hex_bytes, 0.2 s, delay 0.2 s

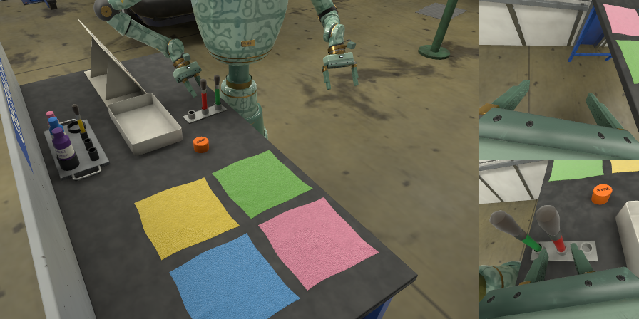R -168 789 1365, 51 70 -50, -69 -1 -72, 44. L 417 727 1321, 17 77 -62, -96 0 -26, 110. Base. Camera 885, 0 65 76, 100 0 0

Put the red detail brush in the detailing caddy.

81580282C800800800996800800800800800800000800800800
